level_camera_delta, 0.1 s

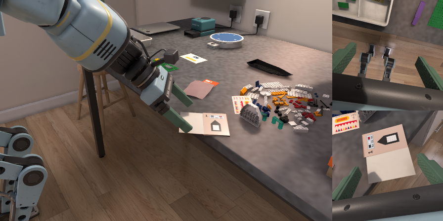R 49 335 540, 71 70 -6, -10 2 -100, 104. L -257 141 1016, 0 100 0, 59 0 -81, 110. Camera 365, 0 52 86, 100 0 0

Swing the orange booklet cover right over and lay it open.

R500500500
